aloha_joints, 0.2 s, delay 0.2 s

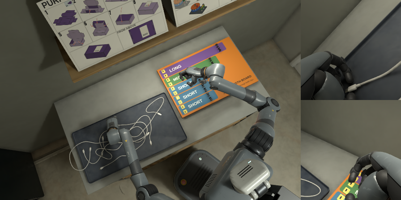R joints -4 55 10 125 63 -67 44, 533 -328 188, 9 49 -87, 98 -18 0, 10, tips 17 28 108, 26 64 109, 6 44 75, -13 40 67. L joints 50 26 -46 59 50 -48 -1, 739 117 4, 4 5 -100, -83 56 -1, 9, tips 17 -29 107, 26 -64 109, 6 -44 75, -13 -40 67. Torso joints 666. Base. Camera 327 151 1508, 22 -19 -96, -78 -62 -5
[0.881, 0.445, -0.808, 1.033, 0.867, -0.833, -0.019, 0.09, 0.017, -0.029, 0.107, 0.026, -0.064, 0.109, 0.006, -0.044, 0.075, -0.013, -0.040, 0.067, -0.070, 0.965, 0.181, 2.175, 1.091, -1.165, 0.771, 0.10, 0.017, 0.028, 0.108, 0.026, 0.064, 0.109, 0.006, 0.044, 0.075, -0.013, 0.040, 0.067, 0.666, 0.000, 0.000, 0.000]

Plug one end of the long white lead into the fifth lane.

[0.883, 0.444, -0.808, 1.030, 0.867, -0.833, -0.021, 0.06, 0.017, -0.032, 0.107, 0.026, -0.061, 0.109, 0.006, -0.044, 0.075, -0.013, -0.040, 0.068, -0.071, 0.965, 0.181, 2.175, 1.091, -1.165, 0.772, 0.11, 0.017, 0.027, 0.108, 0.025, 0.064, 0.109, 0.006, 0.044, 0.076, -0.013, 0.040, 0.066, 0.666, 0.000, 0.000, 0.000]
